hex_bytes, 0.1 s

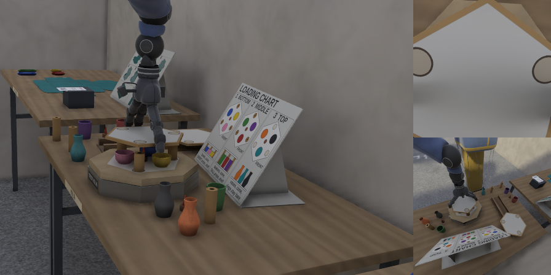R -147 380 1400, -1 100 -1, -45 0 89, 152, tips 0 -113 161, 15 111 165, -15 111 165. Base. Camera 507, 2 25 97, 100 -7 0

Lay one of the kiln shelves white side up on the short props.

8007FE81A800800800000800800800800800800800800800800800800
